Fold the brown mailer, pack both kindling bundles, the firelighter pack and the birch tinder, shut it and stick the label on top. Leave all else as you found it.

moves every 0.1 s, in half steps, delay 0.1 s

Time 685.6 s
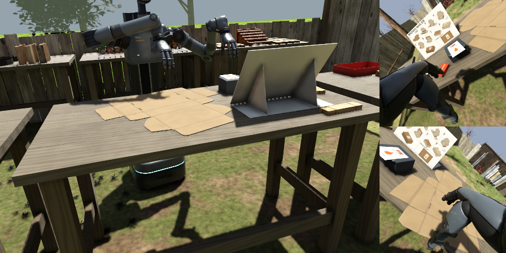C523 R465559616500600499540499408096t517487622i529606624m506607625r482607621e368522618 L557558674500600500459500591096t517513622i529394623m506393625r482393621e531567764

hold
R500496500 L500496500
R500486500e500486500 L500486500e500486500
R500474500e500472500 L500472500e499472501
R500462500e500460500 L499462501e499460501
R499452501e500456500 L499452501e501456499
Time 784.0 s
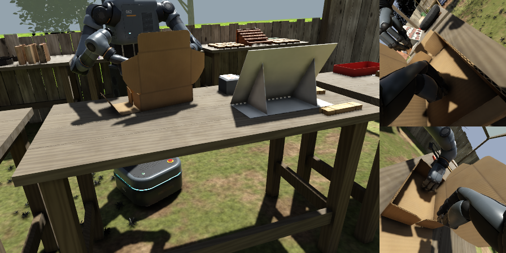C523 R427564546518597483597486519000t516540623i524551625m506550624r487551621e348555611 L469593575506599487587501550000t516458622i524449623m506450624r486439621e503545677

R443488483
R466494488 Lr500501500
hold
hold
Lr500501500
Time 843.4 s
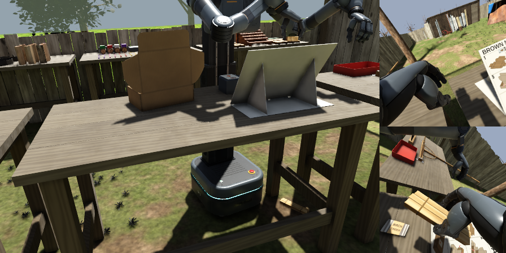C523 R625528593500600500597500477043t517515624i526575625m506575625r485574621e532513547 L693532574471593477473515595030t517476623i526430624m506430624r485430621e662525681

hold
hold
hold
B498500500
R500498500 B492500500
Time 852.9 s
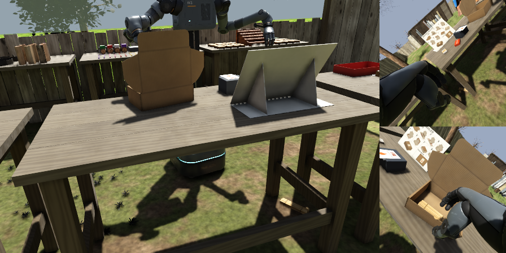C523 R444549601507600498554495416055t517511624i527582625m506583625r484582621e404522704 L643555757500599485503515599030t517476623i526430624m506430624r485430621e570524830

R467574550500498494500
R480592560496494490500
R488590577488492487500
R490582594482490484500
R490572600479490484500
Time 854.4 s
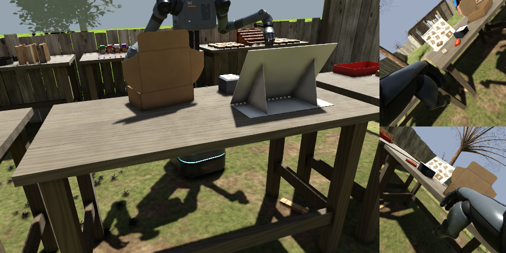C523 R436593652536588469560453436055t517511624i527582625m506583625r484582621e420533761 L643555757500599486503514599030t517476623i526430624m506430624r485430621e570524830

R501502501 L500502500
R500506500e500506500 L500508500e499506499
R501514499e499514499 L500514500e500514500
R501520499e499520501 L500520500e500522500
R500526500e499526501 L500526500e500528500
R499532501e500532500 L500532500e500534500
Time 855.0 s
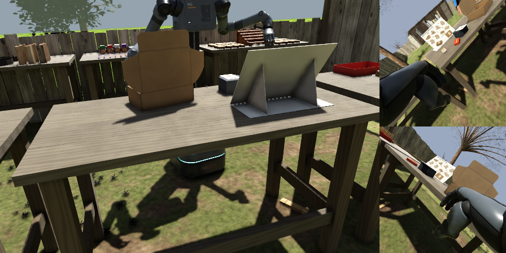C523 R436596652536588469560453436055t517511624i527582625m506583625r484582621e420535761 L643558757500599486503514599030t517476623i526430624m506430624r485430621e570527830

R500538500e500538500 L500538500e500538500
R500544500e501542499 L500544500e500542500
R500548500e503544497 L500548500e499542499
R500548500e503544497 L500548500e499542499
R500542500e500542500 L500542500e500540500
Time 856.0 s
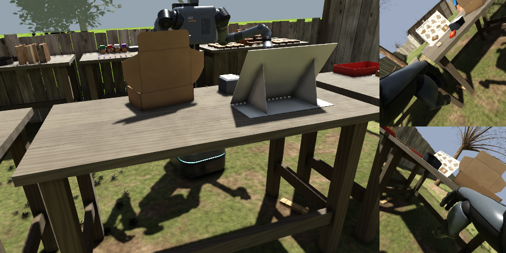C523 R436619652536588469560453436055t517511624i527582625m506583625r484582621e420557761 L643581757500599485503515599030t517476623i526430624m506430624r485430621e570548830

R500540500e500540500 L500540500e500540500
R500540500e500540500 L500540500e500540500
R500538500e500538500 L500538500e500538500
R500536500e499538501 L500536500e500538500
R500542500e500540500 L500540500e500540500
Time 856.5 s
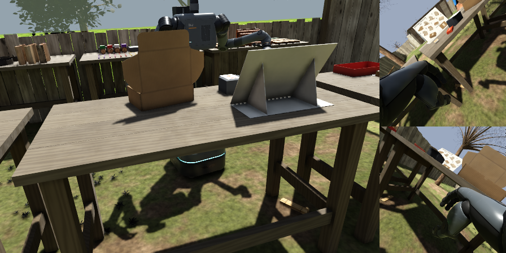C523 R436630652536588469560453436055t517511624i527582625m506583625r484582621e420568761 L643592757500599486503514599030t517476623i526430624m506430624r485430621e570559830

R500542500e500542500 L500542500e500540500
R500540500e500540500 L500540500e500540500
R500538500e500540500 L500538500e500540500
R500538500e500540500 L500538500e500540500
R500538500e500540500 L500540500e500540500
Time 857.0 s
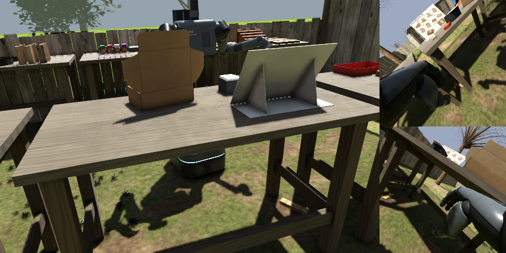C523 R436641652536588469560453436055t517511624i527582625m506583625r484582621e420579761 L643603757500599486503514599030t517476623i526430624m506430624r485430621e570570830

R500538500e499540501 L500538500e500540500
R500542500e500540500 L500542500e500540500
R500544500e500542500 L500542500e500540500
R500540500e500540500 L500540500e500540500
R500538500e499540501 L500538500e500540500
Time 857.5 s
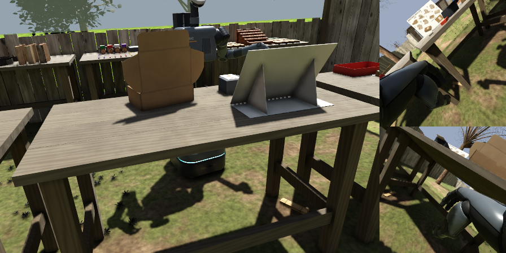C523 R436652652536588469560453436055t517511624i527582625m506583625r484582621e420590761 L643614757500599485503515599030t517476623i526430624m506430624r485430621e570581830

R500540500e500540500 L500540500e500542500
R500540500e500540500 L500538500e500540500
R500540500e500540500 L500540500e500540500
R500542500e500542500 L500542500e500540500
R500542500e500542500 L500542500e500540500
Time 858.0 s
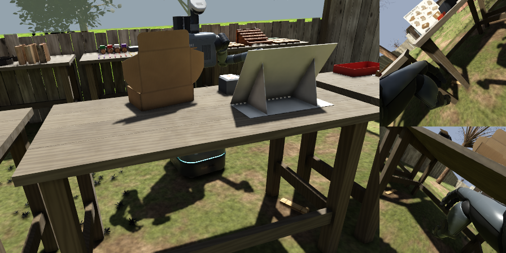C523 R436663652536588469560453436055t517511624i527582625m506583625r484582621e420602761 L643625757500599485503515599030t517476623i526430624m506430624r485430621e570593830

R500540500e500542500 L500542500e500542500
R500542500e500542500 L500542500e500542500
R500542500e500542500 L500540500e500542500
R500540500e500540500 L500538500e500540500
R500538500e500538500 L500538500e500540500
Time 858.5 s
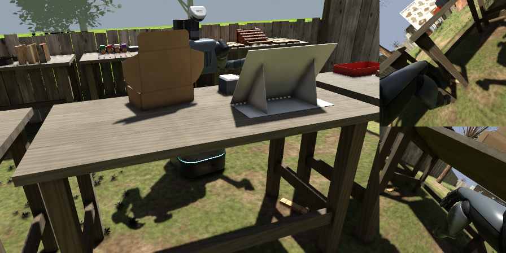C523 R436675652536588469560453436055t517511624i527582625m506583625r484582621e420613761 L643637757500599486503514599030t517476623i526430624m506430624r485430621e570604830

R500540500e500540500 L500540500e500540500
R500538500e499540501 L500540500e500540500
R500540500e500540500 L500540500e500540500
R500538500e500540500 L500538500e500540500
R500534500e499538501 L500534500e501538501
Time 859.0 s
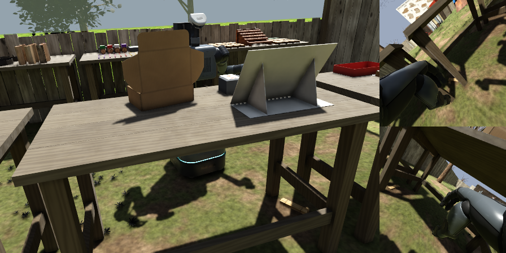C523 R436686652536588469560453436055t517511624i527582625m506583625r484582621e420624761 L643648757500599486503515599030t517476623i526430624m506430624r485430621e570615830

R500528500e496536504 L500528500e503538503
R500522500e497528503 L500522500e501528501
R500514500e500516500 L500516500e500516500
R500508500e501508499 L500510500e499508499
hold
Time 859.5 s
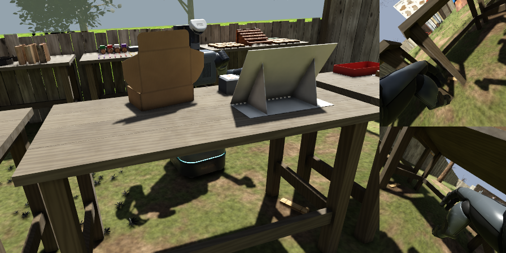C523 R436692652536588469560453436055t517511624i527582625m506583625r484582621e420632761 L643654757500599485503515599030t517476623i526430624m506430624r485430621e570623830

hold
hold
R500504500 L500502500
R500508500e500506500 L500506500e500506500
R500514500e500514500 L500514500e500514500
R500520500e499522501 L500522500e500522500
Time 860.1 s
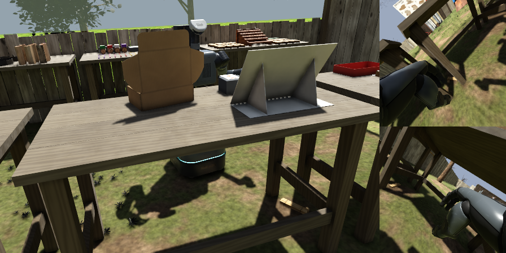C523 R436694652536588469560453436055t517511624i527582625m506583625r484582621e420633761 L643656757500599486503514599030t517476623i526430624m506430624r485430621e570624830

R500528500e500528500 L500528500e500528500
R500534500e500534500 L500534500e500534500
R500542500e500540500 L500542500e500538500
R500548500e501544499 L500548500e499542499
R500550500e503544497 L500550500e499542499
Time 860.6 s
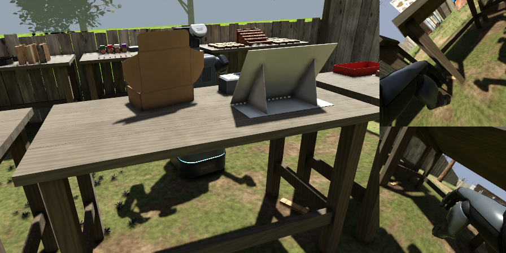C523 R436702652536588469560453436055t517511624i527582625m506583625r484582621e420641761 L643664757500599485503515599030t517476623i526430624m506430624r485430621e570632830

R500548500e501542499 L500546500e499542499
R500540500e500540500 L500540500e500540500
R500538500e499540501 L500538500e500540500
R500540500e499540501 L500538500e500540500
R500540500e500540500 L500540500e500540500
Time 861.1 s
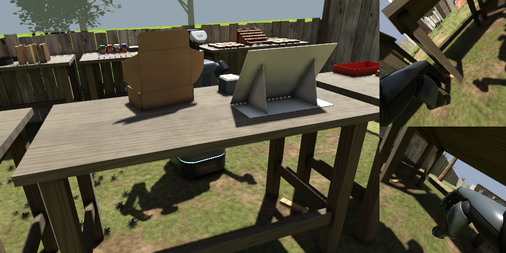C523 R436715652536588469560453436055t517511624i527582625m506583625r484582621e420653761 L643677757500599485503515599030t517476623i526430624m506430624r485430621e570644830

R500542500e500542500 L500542500e500540500
R500540500e500542500 L500540500e500540500
R500542500e500542500 L500540500e500542500
R500540500e500542500 L500540500e500542500
R500542500e500542500 L500544500e500542500
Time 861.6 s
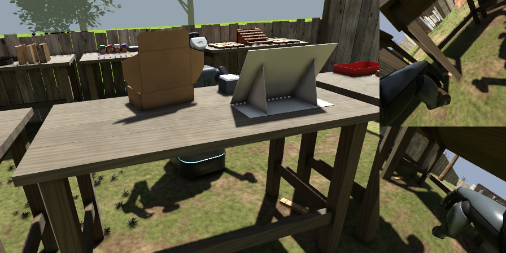C523 R436726652536588469560453436055t517511624i527582625m506583625r484582621e420664761 L643688757500599486503514599030t517476623i526430624m506430624r485430621e570655830

R500540500e500540500 L500542500e500542500
R500544500e500542500 L500542500e500542500
R500542500e500542500 L500540500e500542500
R500542500e500542500 L500542500e500542500
R500540500e500542500 L500542500e500542500
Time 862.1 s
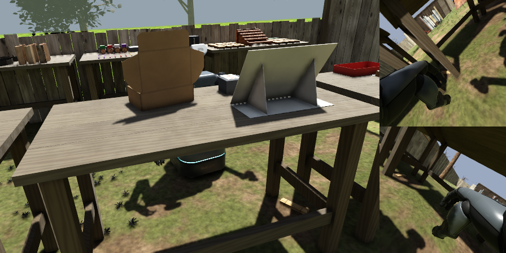C523 R436738652536588469560453436055t517511624i527582625m506583625r484582621e420676761 L643699757500599486503514599030t517476623i526430624m506430624r485430621e570667830

R500540500e500540500 L500540500e500540500
R500542500e500540500 L500540500e500540500
R500540500e500540500 L500540500e500540500
R500540500e500540500 L500542500e500540500
R500538500e500540500 L500538500e500540500
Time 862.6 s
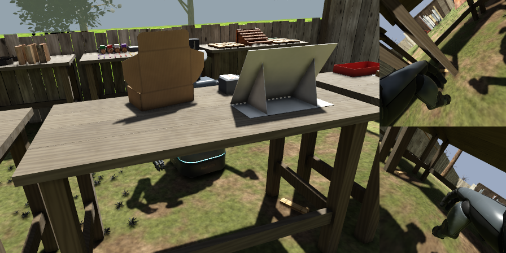C523 R436749652536588469560453436055t517511624i527582625m506583625r484582621e420687761 L643711757500599486503514599030t517476623i526430624m506430624r485430621e570678830

R500540500e500540500 L500540500e500540500
R500540500e500540500 L500540500e500540500
R500540500e500540500 L500540500e500540500
R500538500e500540500 L500538500e500540500
R500540500e500540500 L500540500e500540500
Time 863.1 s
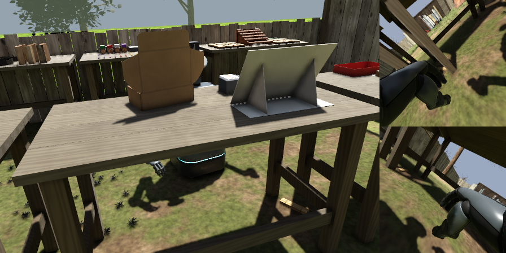C523 R436760652536588469560453436055t517511624i527582625m506583625r484582621e420698761 L643722757500599486503515599030t517476623i526430624m506430624r485430621e570689830

R499540501e500540500 L500540500e500540500
R500538500e499540501 L500538500e500540500
R500540500e499540501 L500538500e500540500
R500542500e500542500 L500542500e500540500
R500540500e500540500 L500540500e500540500
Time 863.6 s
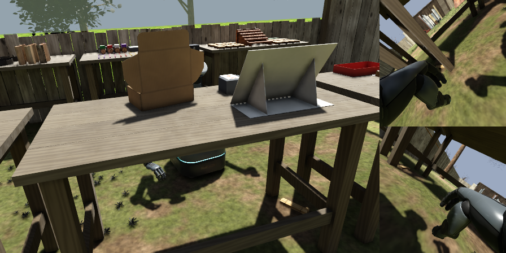C523 R436771652536588469560453436055t517511624i527582625m506583625r484582621e420709761 L643733757500599485503515599030t517476623i526430624m506430624r485430621e570700830

R500532500e499538501 L500532500e501538501
R500526500e497534503 L500524500e503536503
R500518500e497524503 L500518500e501524501
R500510500e500512500 L500512500e500512500
hold
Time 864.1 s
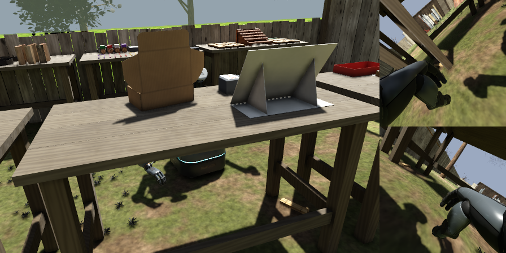C523 R436779652536588469560453436055t517511624i527582625m506583625r484582621e420718761 L643741757500599485503515599030t517476623i526430624m506430624r485430621e570710830

hold
R500502500
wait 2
B501500501
B503500506
B508500515
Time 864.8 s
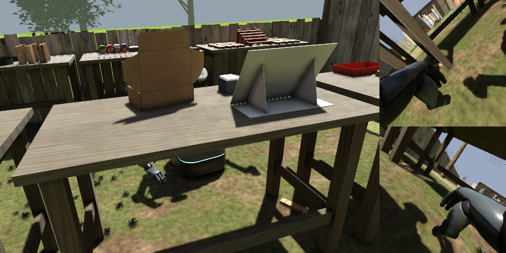C523 R436779651536588469560453436055t517511624i527582625m506583625r484582621e420719761 L643741757500599485503515599030t517476623i526430624m506430624r485430621e570710830

B514500527
R501502499 B519501537
B523501546
R501500499 L500502503 B527501552
B531502558
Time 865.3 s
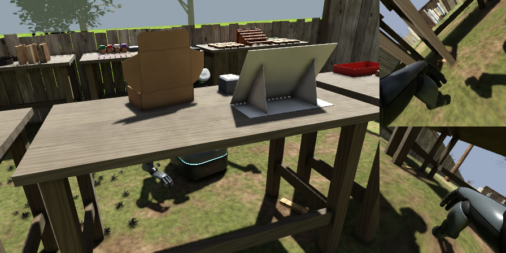C523 R452779637539588473567453443055t517511624i527582625m506583625r484582621e425719745 L646741765501599486492514599030t517476623i526430624m506430624r485430621e566710829

B534502565
B537503570
L500500500 B539503574
B540503577
R501500501 B542503578
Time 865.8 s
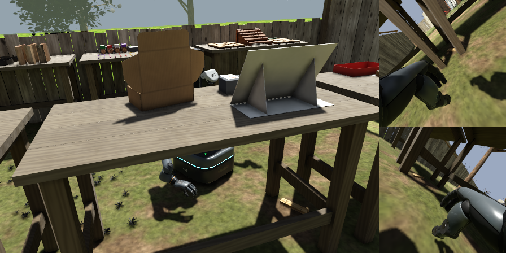C523 R496779612545588484579453461055t517511624i527582625m506583625r484582621e442719709 L651741785505599486468514593030t517476623i526430624m506430624r485430621e557710827

B543503580
B542503579
L499500501 B540503577
B540503575
L500500500 B537503570
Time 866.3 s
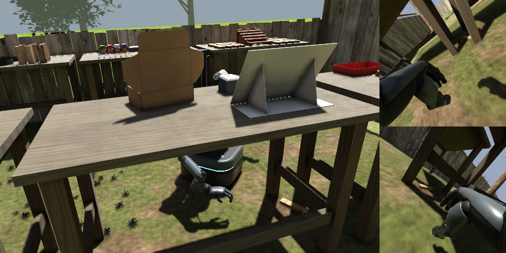C523 R554779598547588498587453487055t517511624i527582625m506583625r484582621e473719674 L650741809509599488441515580030t517476623i526430624m506430624r485430621e548710820

B535503564
B531502557
R499500499 B528502550
L501500499 B523502543
B518501534
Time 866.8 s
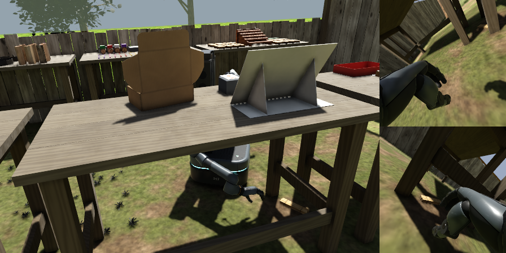C523 R601779598546588510588453508055t517511624i527582625m506583625r484582621e505719653 L645741827511599491424515563030t517476623i526430624m506430624r485430621e543710814

B513501524
B509501516
R497500500 L501500499
hold
hold
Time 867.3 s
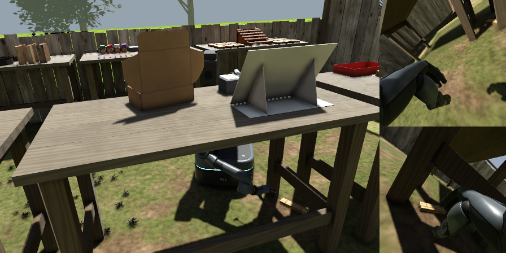C523 R618779601545588514587453515055t517511624i527582625m506583625r484582621e517719648 L642741832512599492419514557030t517476623i526430624m506430624r485430621e541710811

hold
hold
Rt503502500i500503500 B500500500
Rt527516499i501512499m500509501r500504500
Rt549539488i504540489m500529501r498520500
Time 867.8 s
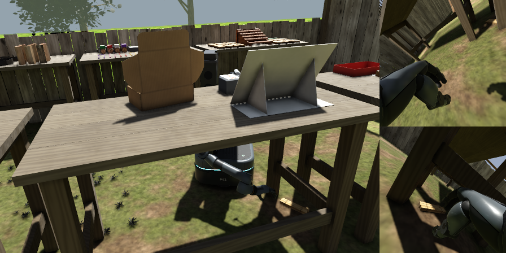C523 R617779601545588513587453515055t518511624i527583625m506583625r484582621e517719648 L642741832512599492419515557030t517476623i526430624m506430624r485430621e541710811

Rt550560471i505550479m500549492r496541492
Rt523569457i504538480m500553480r496546484
Rt493557462i502519486r497534482
Rt484532478i501507494m500516488
Rt489511493i500503496m500508492r499510491
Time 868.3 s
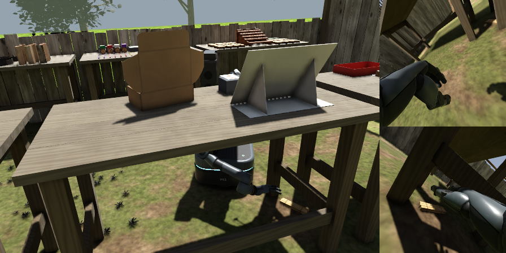C523 R617779601546588513587453515035t573589583i533636604m506643610r479632608e517719648 L642741832512599492419514557030t517476623i526430624m506430624r485430621e542710811

Rt495503498i499487507m500497502r500503497
Rt501499501i496464512m500473513r502486508
Rt504496503i495453505m500451511r504459513
Rt505495503i496461496m500449499r505448505
Rt503496503i498477492m500465493r504459496
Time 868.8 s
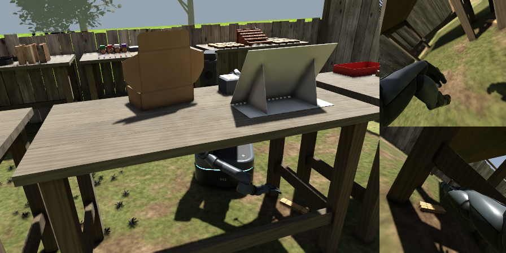C523 R617779601546588513587453515000t563599577i529604613m506620618r480621611e517719648 L642741832512599492419515557030t517476623i526430624m506430624r485430621e542710811

hold
Rt501499501
Rm500498499r500497498
R510510502
R534532507499496496500
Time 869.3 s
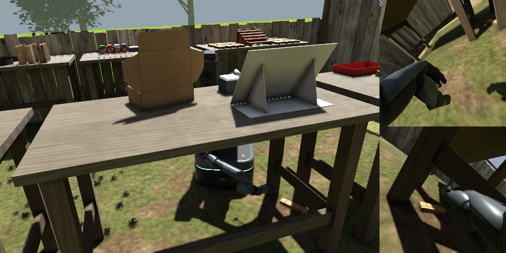C523 R617779601546588513587453515000t567595580i527581605m506585611r484580607e517719648 L642741832512599492419515557030t517476623i526430624m506430624r485430621e542710811

R553552510499494493500
R560558512499494493500
R563558512497494494500
R566558512497494494500
R569554515497496494500
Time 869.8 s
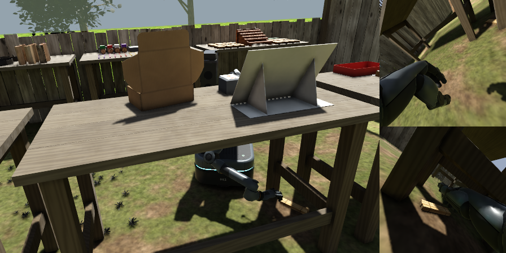C523 R631792604549586515583448520000t567595580i527581605m506585611r484579606e529727645 L642741832512599492419515557030t517476623i526430624m506430624r485430621e542710811

R570546516499496496500
R576536519497496497500
R580524521
R584518525
R584514525
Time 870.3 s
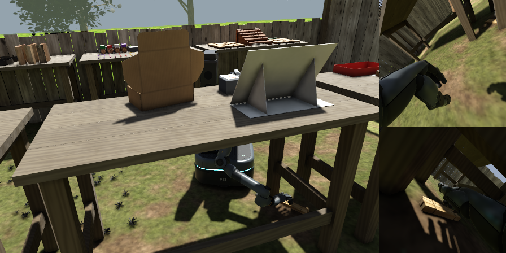C523 R651803608552584515581446524000t567595580i527581605m506585611r484579606e548734642 L642741832512599492419514557030t517476623i526430624m506430624r485430621e542710811

R578510525
R569506520
R549504514
R522502506
hold
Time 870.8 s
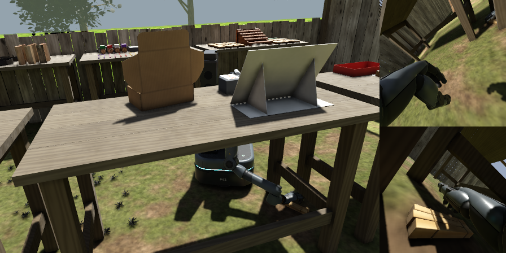C523 R671806614552584515581446524000t567595580i527581605m506585611r484579606e562737641 L642741832512599492419514557030t517476623i526430624m506430624r485430621e542710811

hold
hold
R500518500
R497536500
R486534497501500499500
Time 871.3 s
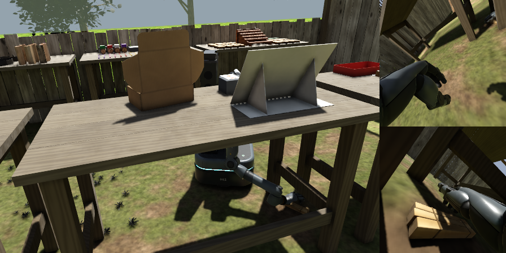C523 R671809614552584515581446524000t567595580i527581605m506585611r484579606e563737641 L642741832512599492419515557030t517476623i526430624m506430624r485430621e542710811

R475520491
R468508489
R464502488
R459500486
R455500484
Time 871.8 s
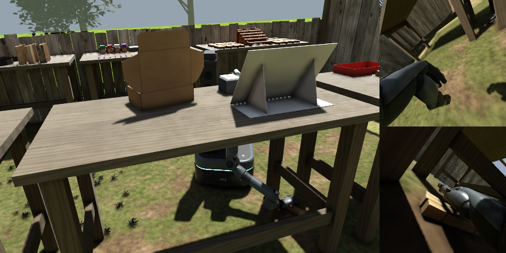C523 R664813612552584515580445523000t567595580i527581605m506585611r484579606e563737641 L642741832512599492419515557030t517476623i526430624m506430624r485430621e542710811

R447500481
R443500480
R440500480e459492495
R437500480e461490493
R437500480
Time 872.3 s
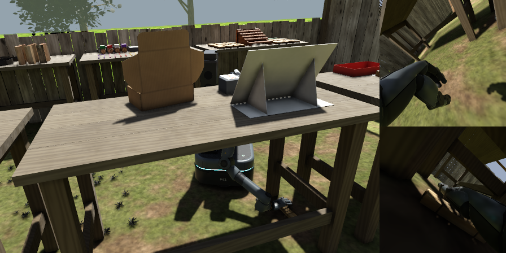C523 R648813607552584515580445523000t567595580i527581605m506585611r484579606e553736641 L642741832512599492419515557030t517476623i526430624m506430624r485430621e542710811

R440500480
R445500483
R455496484
R478476491498500507500
R500456497497500511500
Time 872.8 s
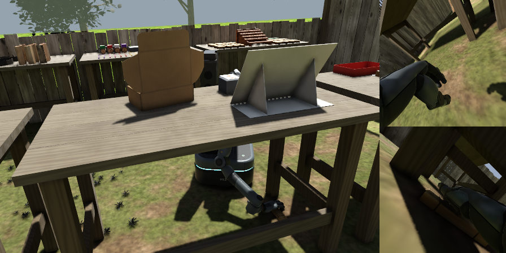C523 R634812602552584515581446523000t567595580i527581605m506585611r484579606e545733641 L642741832512599492419514557030t517476623i526430624m506430624r485430621e542710811

R506452500495500521500
R501458501495498530500
R500460500495498532500
R500468500496500534500
R499470501495500535500
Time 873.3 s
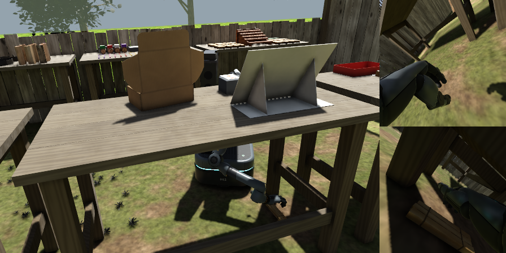C523 R633801602530595511591468526000t567595580i527581605m506585611r484579606e534727637 L642741832512599492419514557030t517476623i526430624m506430624r485430621e542710811

R497470500495498535500
R497472500495498535500
R499474499495500532500
R499484499497500520500
hold
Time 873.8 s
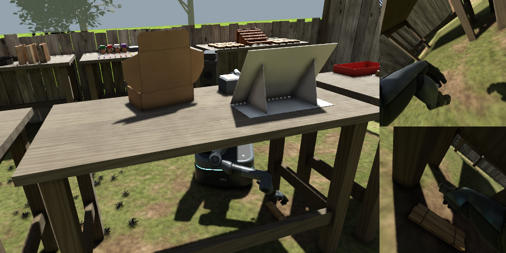C523 R632793602499600507596499528000t567595580i527581605m506585611r484579606e533722628 L642741832512599492419515557030t517476623i526430624m506430624r485430621e542710811

hold
hold
hold
R501500501
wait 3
Rt502498501i500501502
Rt511478515i500506511m500503504r500501502
Rt506447533i501517517m500510509r500507508
Rt478420542i502523514m500517512r499517513
